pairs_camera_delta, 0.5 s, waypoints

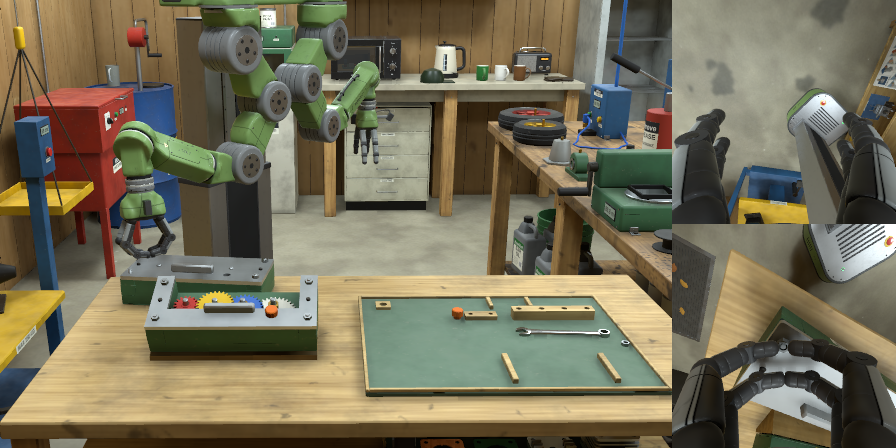R -412 75 1610, 6 98 20, 87 -15 46, 8, tips 18 -12 130, 18 12 130, -18 7 128, -18 -7 128. L 96 -223 2371, 0 95 31, 16 31 -94, 126, tips 18 74 147, 18 -74 147, -18 -74 147, -18 74 147. Base. Camera 1498, 0 -95 -31

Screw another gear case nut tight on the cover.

R: position x=-20 y=+1 z=+1 rotation rx=+0.2 ry=+59.6 rz=+19.4 grip=-1 thumb thumb_x=+0 thumb_y=+0 thumb_z=+1 index index_x=+0 index_y=-1 index_z=+0 middle middle_x=+0 middle_y=+3 middle_z=+1 ring ring_x=+0 ring_y=-3 ring_z=+2 | L: position x=+0 y=+0 z=+0 rotation rx=+0.1 ry=+0.0 rz=+0.0 | base forward=+0 left=+0 turn_left=+0.0
